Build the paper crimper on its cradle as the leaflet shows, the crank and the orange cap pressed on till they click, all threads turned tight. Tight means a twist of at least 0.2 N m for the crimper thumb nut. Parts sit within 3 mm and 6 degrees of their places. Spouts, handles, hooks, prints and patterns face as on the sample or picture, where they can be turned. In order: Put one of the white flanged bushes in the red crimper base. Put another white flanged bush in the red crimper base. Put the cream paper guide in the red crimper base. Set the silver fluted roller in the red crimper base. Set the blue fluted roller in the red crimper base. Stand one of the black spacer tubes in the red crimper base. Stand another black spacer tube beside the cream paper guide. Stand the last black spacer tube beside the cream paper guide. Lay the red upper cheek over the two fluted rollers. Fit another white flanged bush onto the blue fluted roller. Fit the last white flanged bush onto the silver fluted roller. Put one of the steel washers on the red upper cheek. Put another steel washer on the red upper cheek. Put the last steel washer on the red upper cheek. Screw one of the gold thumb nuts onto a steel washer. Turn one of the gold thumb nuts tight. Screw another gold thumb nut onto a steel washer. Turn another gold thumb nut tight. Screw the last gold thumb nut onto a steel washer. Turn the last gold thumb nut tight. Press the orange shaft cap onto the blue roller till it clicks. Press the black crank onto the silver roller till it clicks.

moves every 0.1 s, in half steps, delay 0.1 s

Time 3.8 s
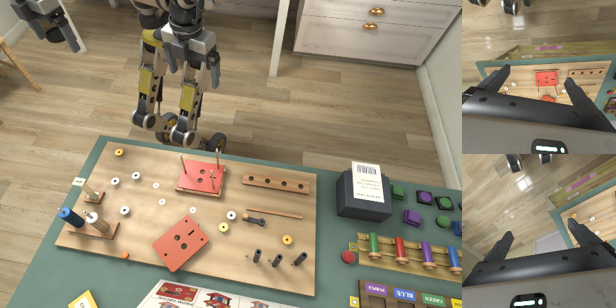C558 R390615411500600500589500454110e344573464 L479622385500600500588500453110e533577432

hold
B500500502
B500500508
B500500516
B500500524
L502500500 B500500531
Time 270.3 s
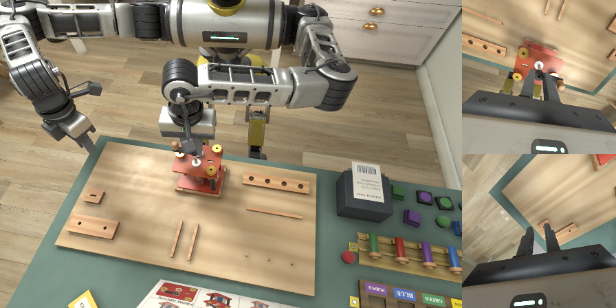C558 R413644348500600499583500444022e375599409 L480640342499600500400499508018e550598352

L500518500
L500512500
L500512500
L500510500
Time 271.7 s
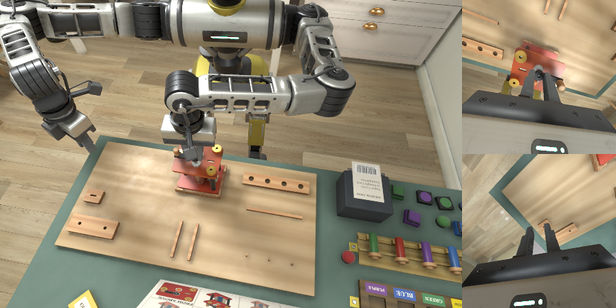C558 R413644348500600499583500444022e375599409 L479646341499600499400499508018e551601351

L502538499
hold
R499502496502500499500
hold
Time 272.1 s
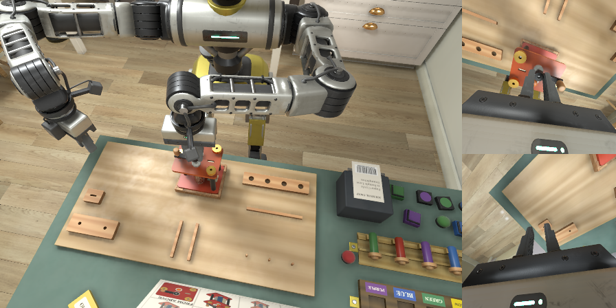C558 R413644348500600499583500444022e375599409 L479647341498600499400498508018e551602351

hold
L501526498
L502516499
L502504499
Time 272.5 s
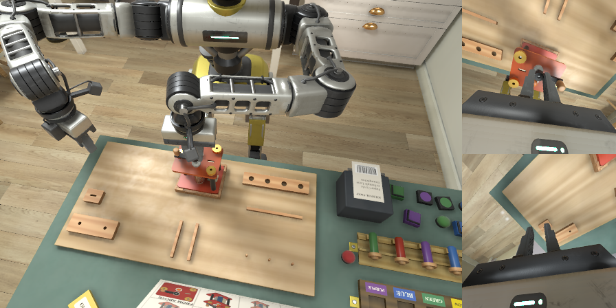C558 R413644348500600500583500444022e376599409 L479647341498600499400498509018e551602351

L502496499
L502494499
hold
hold
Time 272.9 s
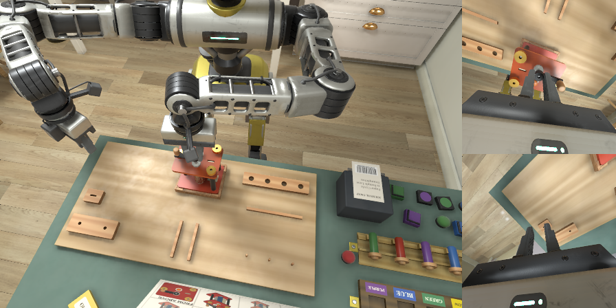C558 R413644348500600500583500444022e376599409 L479647341499600500400499509018e551602351

hold
L500498500
L500500500499500498510
L500502500499500498508
L502496499
L506472500e503478503
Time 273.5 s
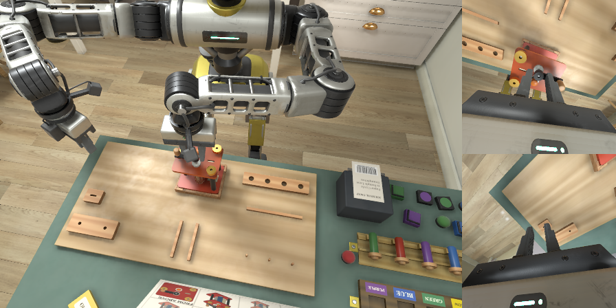C558 R413644348500600500583500444022e376599409 L479647341499600500400499509026e551602351

L517444502
L547432504
L576434506500500500540e571464510
L596440509500500500540e590454519
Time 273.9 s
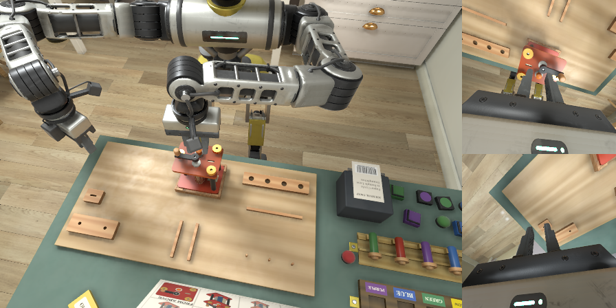C558 R413644348500600500583500444022e376598409 L486635342500600499400500509026e559594353

L600446510502500499535e595452528
L600450510e593454537
L598452508e586462541
L581470507e567482531
